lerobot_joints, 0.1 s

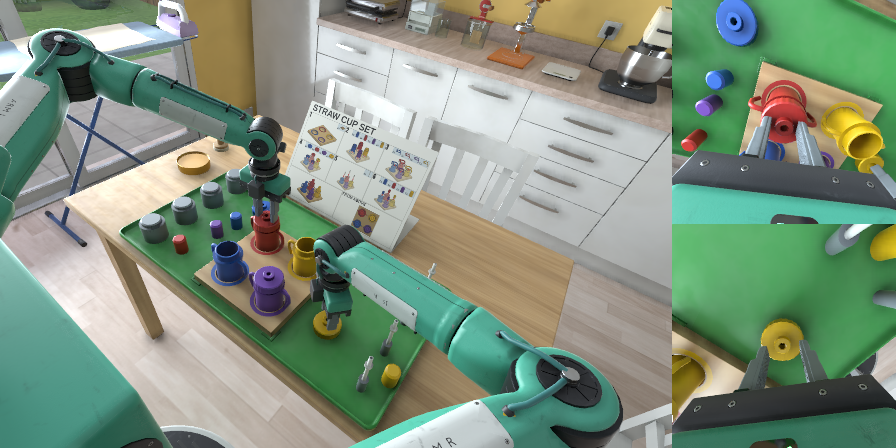R joints 95 34 -104 112 -91 78 -63, 513 -110 57, 0 0 -100, -64 -77 0, 40. L joints 113 33 -119 99 107 -72 68, 598 163 130, 0 0 -100, 18 -98 0, 34. Torso joints 511. Base. Camera 131 -329 721, 63 39 -67, 60 -80 10
{"right_j1.pos": 94.6, "right_j2.pos": 34.1, "right_j3.pos": -103.9, "right_j4.pos": 112.1, "right_j5.pos": -90.9, "right_j6.pos": 78.2, "right_j7.pos": -63.0, "right_grip.pos": 37, "left_j1.pos": 112.9, "left_j2.pos": 33.3, "left_j3.pos": -118.5, "left_j4.pos": 98.8, "left_j5.pos": 107.3, "left_j6.pos": -72.3, "left_j7.pos": 68.2, "left_grip.pos": 30, "t1.pos": 511.4, "forward.pos": 0.0, "left.pos": 0.0, "turn_left.pos": 0.0}

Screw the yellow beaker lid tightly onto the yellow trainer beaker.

{"right_j1.pos": 94.5, "right_j2.pos": 34.1, "right_j3.pos": -104.0, "right_j4.pos": 112.0, "right_j5.pos": -91.0, "right_j6.pos": 78.1, "right_j7.pos": -63.0, "right_grip.pos": 37, "left_j1.pos": 114.4, "left_j2.pos": 32.5, "left_j3.pos": -121.0, "left_j4.pos": 98.8, "left_j5.pos": 108.7, "left_j6.pos": -70.5, "left_j7.pos": 94.1, "left_grip.pos": 30, "t1.pos": 512.9, "forward.pos": 0.0, "left.pos": 0.2, "turn_left.pos": 0.0}
